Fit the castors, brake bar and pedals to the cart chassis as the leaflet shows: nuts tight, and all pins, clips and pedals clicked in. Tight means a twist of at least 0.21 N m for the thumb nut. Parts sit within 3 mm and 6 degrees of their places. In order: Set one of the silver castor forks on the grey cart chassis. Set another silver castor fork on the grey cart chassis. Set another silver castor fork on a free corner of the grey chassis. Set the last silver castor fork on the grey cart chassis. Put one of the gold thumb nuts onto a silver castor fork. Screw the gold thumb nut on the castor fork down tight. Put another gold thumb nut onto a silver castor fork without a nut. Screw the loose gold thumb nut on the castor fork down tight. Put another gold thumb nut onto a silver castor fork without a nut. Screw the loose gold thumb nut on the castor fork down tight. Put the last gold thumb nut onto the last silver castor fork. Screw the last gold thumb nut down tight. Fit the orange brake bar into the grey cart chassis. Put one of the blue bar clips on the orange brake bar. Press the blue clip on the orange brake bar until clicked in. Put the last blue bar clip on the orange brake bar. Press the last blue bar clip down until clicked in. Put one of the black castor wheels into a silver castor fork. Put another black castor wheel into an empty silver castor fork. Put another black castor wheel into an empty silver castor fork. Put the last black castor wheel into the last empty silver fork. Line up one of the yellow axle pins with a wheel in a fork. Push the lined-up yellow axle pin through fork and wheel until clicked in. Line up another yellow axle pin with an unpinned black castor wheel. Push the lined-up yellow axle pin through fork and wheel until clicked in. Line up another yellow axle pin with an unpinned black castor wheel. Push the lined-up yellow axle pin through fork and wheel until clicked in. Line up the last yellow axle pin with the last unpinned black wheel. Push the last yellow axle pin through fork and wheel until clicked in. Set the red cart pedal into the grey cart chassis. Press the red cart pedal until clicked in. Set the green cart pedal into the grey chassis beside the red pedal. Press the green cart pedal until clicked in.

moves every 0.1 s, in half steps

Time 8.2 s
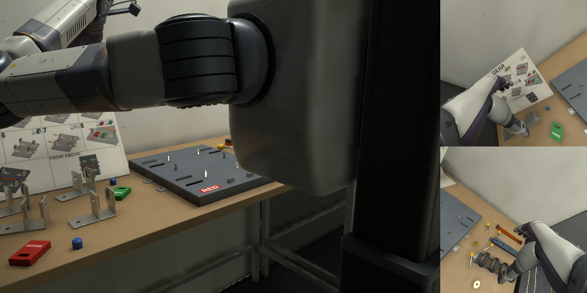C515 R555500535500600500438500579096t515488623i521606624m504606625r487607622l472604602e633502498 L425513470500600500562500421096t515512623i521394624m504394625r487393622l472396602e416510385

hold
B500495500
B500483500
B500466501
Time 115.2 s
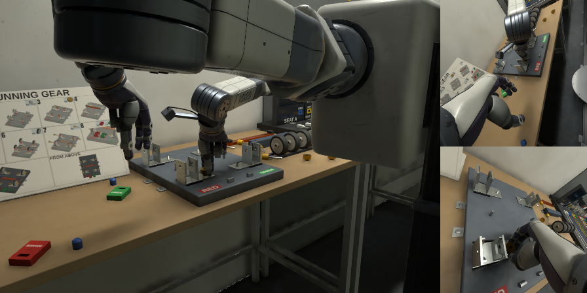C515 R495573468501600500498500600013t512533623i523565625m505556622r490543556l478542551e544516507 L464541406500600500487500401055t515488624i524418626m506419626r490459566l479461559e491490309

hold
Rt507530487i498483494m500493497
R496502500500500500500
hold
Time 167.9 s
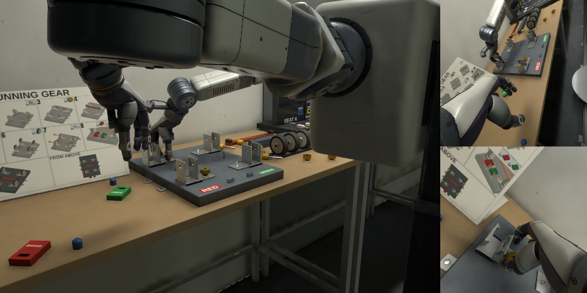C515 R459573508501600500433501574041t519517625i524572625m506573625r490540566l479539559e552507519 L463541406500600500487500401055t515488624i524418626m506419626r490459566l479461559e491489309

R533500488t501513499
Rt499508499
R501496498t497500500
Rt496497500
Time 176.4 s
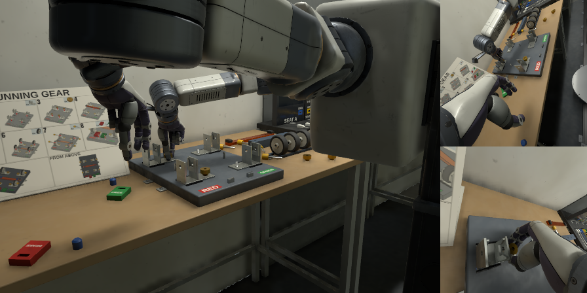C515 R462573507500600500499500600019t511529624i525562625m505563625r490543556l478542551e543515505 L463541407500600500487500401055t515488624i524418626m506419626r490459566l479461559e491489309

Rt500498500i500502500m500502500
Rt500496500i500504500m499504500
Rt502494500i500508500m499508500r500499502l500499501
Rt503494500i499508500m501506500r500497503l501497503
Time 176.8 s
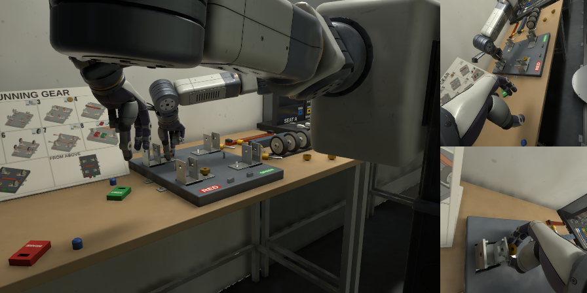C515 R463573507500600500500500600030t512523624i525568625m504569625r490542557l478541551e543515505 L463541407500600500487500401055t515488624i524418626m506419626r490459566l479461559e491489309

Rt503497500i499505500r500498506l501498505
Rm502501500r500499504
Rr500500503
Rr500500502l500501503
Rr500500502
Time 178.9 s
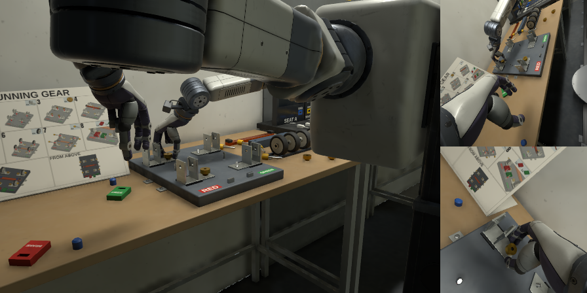C515 R463573507500600500416499555035t514522624i524571625m506571625r490540566l479539559e560512526 L463541407500600500487500401055t515488624i524418626m506419626r490459566l479461559e491490309

hold
Rt501504500i500496500m500495500
R500502500
Rt501503501m500495500
Rt500503501i500496501m500495500
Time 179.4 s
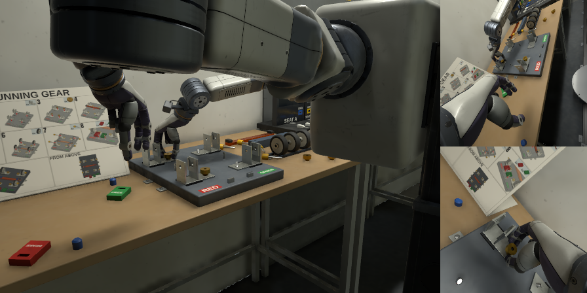C515 R463573507499600500416499555027t515525624i524568625m506567625r490540566l479539559e560512526 L463541407500600500487500401055t515488624i524418626m506419626r490459566l479461559e491490309

Rm500495500
Rt500505500i500495500m500495500
Rt500500499i499493500m500499500
Rt500502499i499497499m500499499
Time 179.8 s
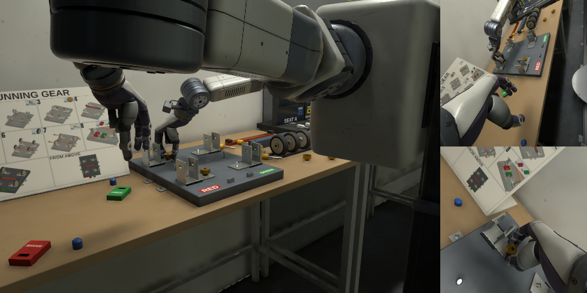C515 R462573508499600500416499555023t515525625i524563626m506563626r490540566l479539559e560512526 L463541407500600500487500401055t515488624i524418626m506419626r490459566l479461559e491490309

Rt501515496i499493498m500493497r500500499l500500499
R501500498499502497500t503525493i498489496m499489495r500500497l501500497
R501500498500512500500t503526492i498488496m499488495
R498498499500522500500r500500497
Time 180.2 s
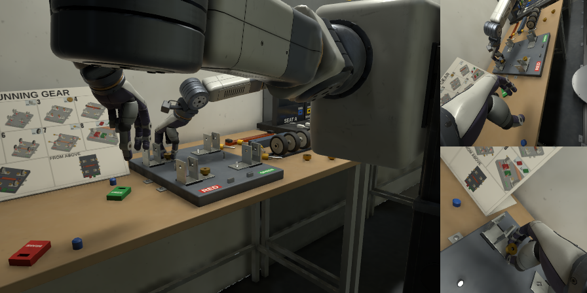C515 R463574507500600500419500559019t514528624i524563626m506562625r490540563l479539557e559512525 L463541407500600500487500401055t515488624i524418626m506419626r490459566l479461559e491490309

R500500500500530500500r500500497l501500497
R500500500500532500500
R500500500500534500500r500500497
R500498500500534500500r500500497l500500498
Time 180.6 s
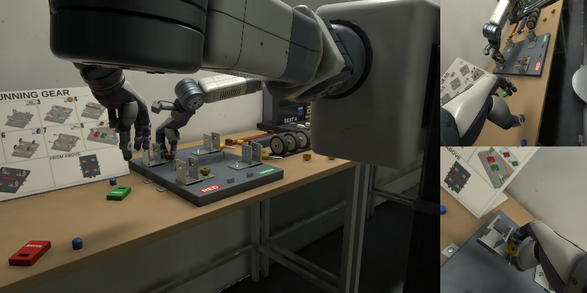C515 R462574507500600500434500575019t512528624i524562625m506562625r491540560l480539554e556513522 L463541407500600500487500401055t515488624i524418626m506419626r490459566l479461559e491490309

R500498500500532500500t506527490i498487495m500487494
R500498500500532500500t507530488i497485494m500485493r499501498l500501498e478498477
R500498500500532500500t508533487i497484494m500484493
R500498500500534500500r499501499l500501499
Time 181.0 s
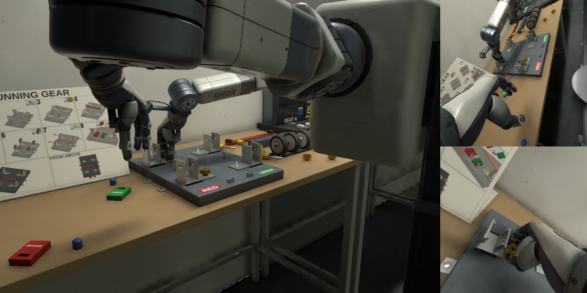C515 R462574507500600500451500587018t511529624i524562625m507562625r490540558l479540552e552514518 L463541407500600500487500401055t515488624i524418626m506419626r490459566l479461559e491489309

R500498500500534500500t509533486m499483492r500501499l500501499
R500498500500532500500
R500500500500532500500
R502500501500532500500t511533486r500501499l500501500
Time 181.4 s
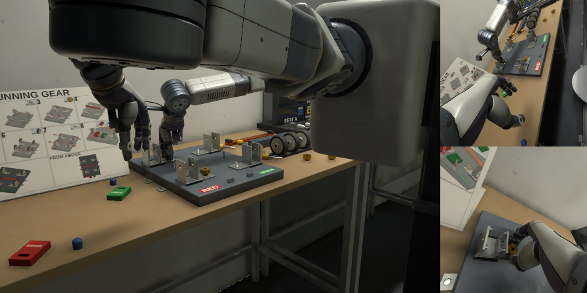C515 R462574507500600500471500596018t510529624i524561625m508563625r490541557l479541551e548515513 L463541407500600500487500401055t515488624i524418626m506419626r490459566l479461559e491489309

R502498501501534498500e477496470
R502498501501532498500t513533486r500501499
R500498500500526500500
R502498501500518500500
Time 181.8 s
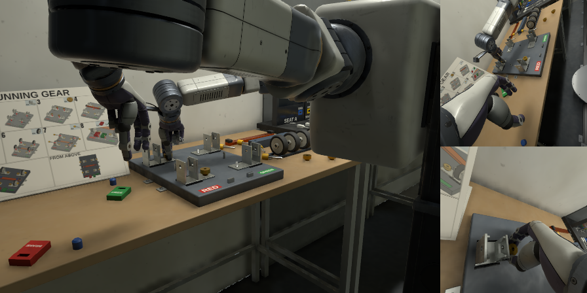C515 R462574507500600500490500599018t510529624i525561625m508563625r490542556l478542551e544515508 L463541407500600500487500401055t515488624i524418626m506419626r490459566l479461559e491490309

R502498501500514500500t515533486m497482491r499501499
R502500501500512500500
R500500500500512500500
R502498501500512500500t516534486m500483492
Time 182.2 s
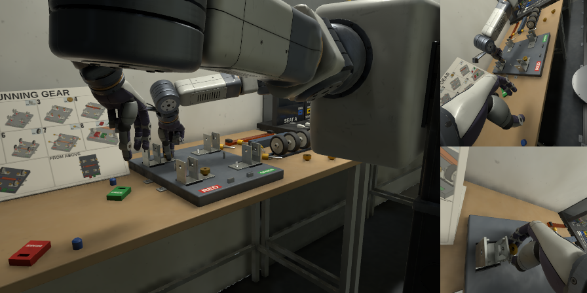C515 R462574507500600500497500600017t510529624i525561625m504562625r490543556l478542551e543515506 L463541406500600500487500401055t515488624i524418626m506419626r490459566l479461559e491490309

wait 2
Ri496484493
hold
Rt516534485
Rt509518495i497492498m499491497
Rt499500500i500500501m500499500
Rt500498500i500502500m500502500
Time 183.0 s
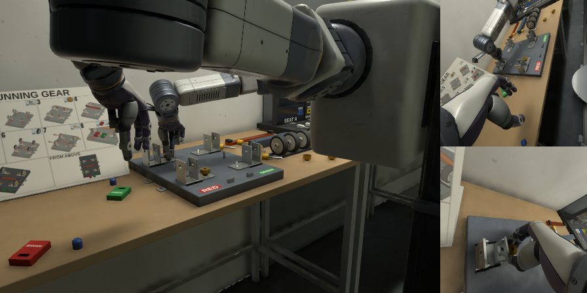C515 R463573507500600500499500600021t510527624i526562626m506563626r489543556l478542551e543515505 L463541407500600500487500401055t515488624i524418626m506419626r490459566l479461559e491490309

Rt500496500i500504500m501504500
Rt502492499i500510499m500510499r500499502l500499502
Rt504493500i499510500r501497503l500499504
Rt504496500i499506500m500505500r500498506l500499503
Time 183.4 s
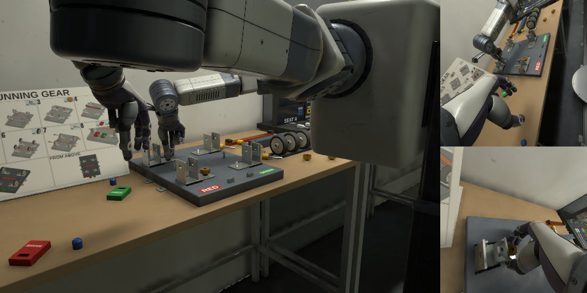C515 R463573507500600500500500600037t513520624i525572625m506572625r490541558l478541554e542515505 L463541407500600500487500401055t515488624i524418626m506419626r490459566l479461559e491490309

Rt503500500r500499504l501499505
Rt501502500i499500500
Rr500500502l501499504
Rr500500502
Rr500500502
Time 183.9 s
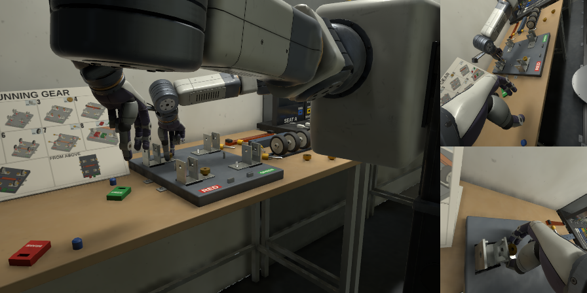C515 R463573507500600500500500600036t515521624i524573625m506572625r490540563l479539559e542515505 L463541407500600500487500401055t515488624i524418626m506419626r490459566l479461559e491490309

R500488500r500500502
R503466499500498500500r500500502l500500501
R522454505500488500500r500500502
R554454513500470500500
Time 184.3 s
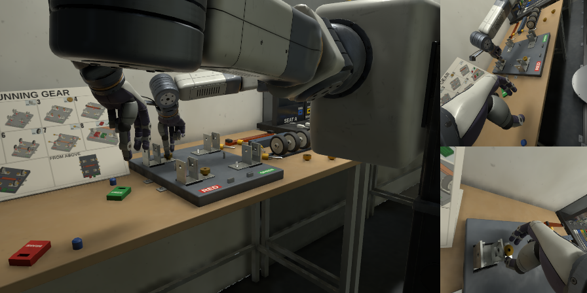C515 R464568507500600500497500600036t515521624i524573625m506572625r490540565l478539560e544513507 L463541406500600500487500401055t515488624i524418626m506419626r490459566l479461559e491490309

R585462520500456500500e586474611
R608464523500446500500e614468622
R620466525500438500500 Le500500500
R631466526498432499500
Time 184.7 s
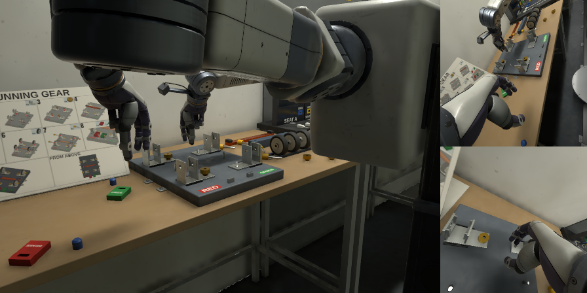C515 R483561512499600501464499593036t515521624i524573625m506572625r490540566l478539560e564507530 L463541407500600501487501401055t515488624i524418626m506419626r490459566l479461559e491490309

R629466526498432499500
R633468527499430497500
R631470526499430497500
R633470527499430497500
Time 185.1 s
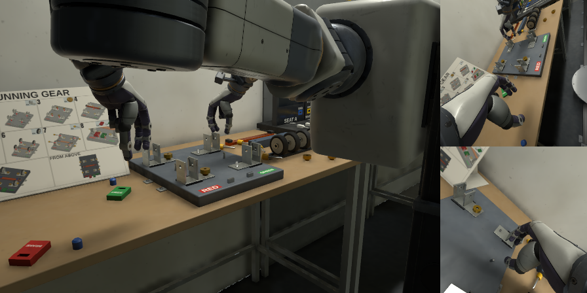C515 R508555517500600501426500567036t515521624i524573625m506572625r490540566l478539560e597503544 L463541407500600501487501401055t515488624i524418626m506419626r490459566l479461559e491490309

R633470527498430499500e701484514
R631470526500430500500e701482489 Le500496500
R631472526500430500500
R628476527498432499500
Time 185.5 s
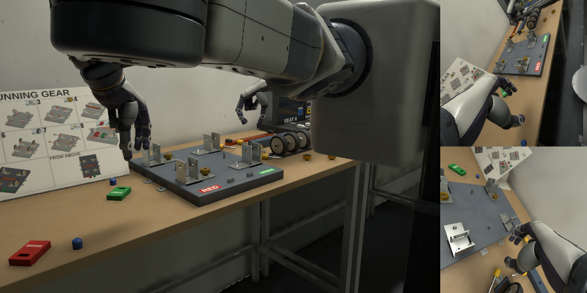C515 R534549522500600501404500527036t515521624i524573625m506572625r490540566l478539560e636500544 L463541407500600501487501401055t515488624i524418626m506419626r490459566l479461559e491489309

R625474528498434499500
R621476528498436499500
R613478526498438499500
R591484521498450499500
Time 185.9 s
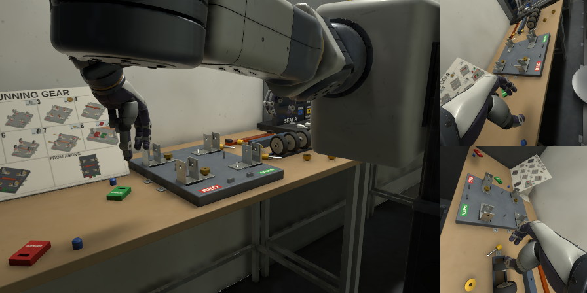C515 R557544526500600501401500484036t515521624i524573625m506572625r490540566l478539560e662501531 L463541407500600501487501401055t515488624i524418626m506419626r490459566l479461559e491489309

R565492514498464499500
R534498509498480499500
R513500505
hold
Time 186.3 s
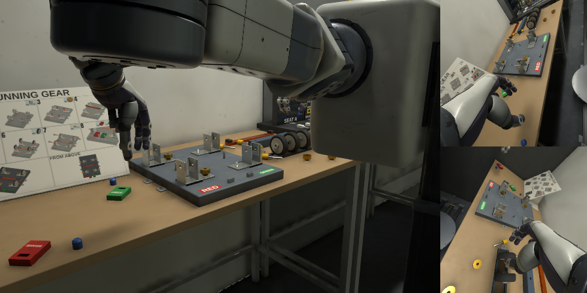C515 R566543528499600500406499467036t515521624i524573625m506572625r490540566l478539560e669501527 L463541407500600500487500401055t515488624i524418626m506419626r490459566l479461559e491489309

hold
hold
B499493500
B497480500
B494464499
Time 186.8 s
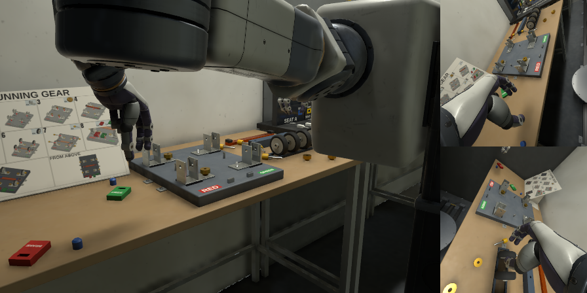C515 R568543530500600500405500467036t515521624i524573625m506572625r490540566l478539560e671501529 L465541408501600501487501401055t515488624i524418626m506419626r490459566l479461559e493489311

B492452499
B492444499
B492445499
B492452499
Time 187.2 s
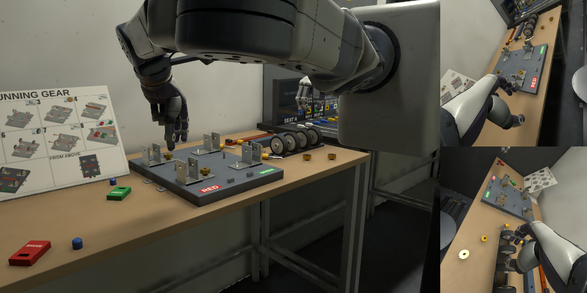C515 R587543544500600500405499468036t515521624i524573625m506572625r490540566l478539560e688501542 L483541423500600500487500401055t515488624i524418626m506419626r490459566l479461559e510489325

B494465499
B497481500
hold
hold
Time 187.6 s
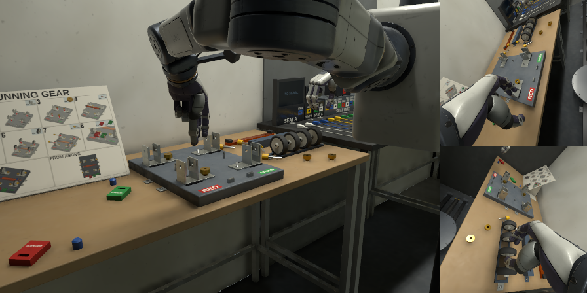C515 R595543550499600499405499468036t515521624i524573625m506572625r490540566l478539560e697501548 L492540429500600500487500401055t515488624i524418626m506419626r490459566l479461559e518489331

hold
hold
hold
hold
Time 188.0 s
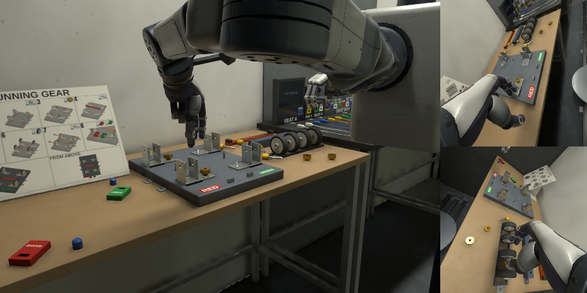C515 R594543550500600500405500468036t515521624i524573625m506572625r490540566l478539560e696501548 L491541428500600500487500401055t515488624i524418626m506419626r490459566l479461559e518489330

hold
hold
hold
hold
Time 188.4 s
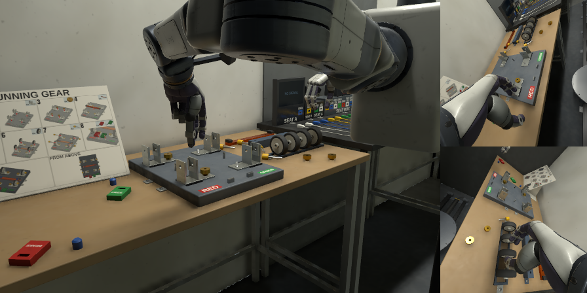C515 R594543550500600500405500468036t515521624i524573625m506572625r490540566l478539560e696501548 L490541428500600500487500401055t515488624i524418626m506419626r490459566l479461559e518489330

L503500504t500499500i500501500m500502500
L512500516500504500500t500495500i500505500m500506500
L525500534500506500500
L548506564500512500500t500495500i500505500
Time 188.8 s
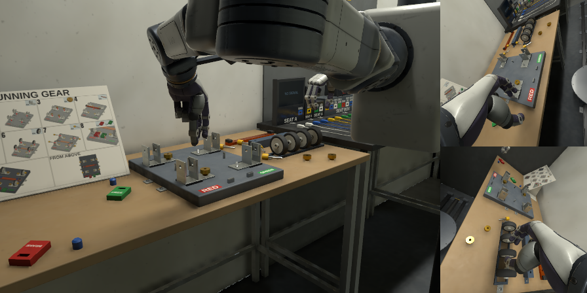C515 R594543550500600500405500468036t515521624i524573625m506572625r490540566l478539560e696501548 L493541431500600500485500401047t515485624i524422626m506424626r490459566l479461559e516491332

L568516588500518500500t500496500m500503499
L583524603500522500500t501486498i499507499m500507498r500500498l500500499
L590528607500522500500t500499500i500501500m500499500r500500501l500500501
L593528606500522500500r500500501
